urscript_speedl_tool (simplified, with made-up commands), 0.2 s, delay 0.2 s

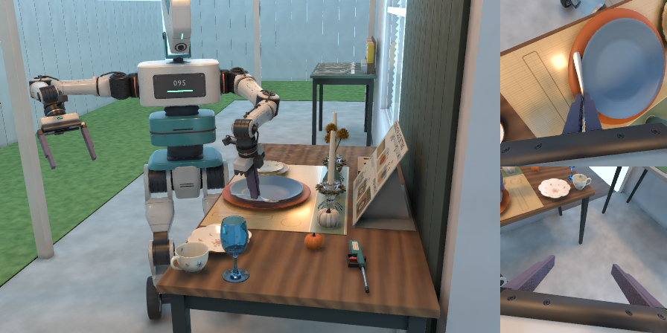R -609 481 1605, 39 79 -47, -77 0 -63, 128. L 2 614 1595, 12 96 27, 48 -29 83, 6. Base. Camera 679, -1 31 95, 100 3 0

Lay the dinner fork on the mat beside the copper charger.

right: speedl(in_tool([0.000, 0.000, 0.000, 0.00, 0.00, 0.00]), a=5)
right: rq_move(0)
left: speedl(in_tool([0.035, -0.089, -0.003, 0.43, 0.12, -0.51]), a=5)
left: rq_move(255)
set_base([0.000, 0.000, 0.00])
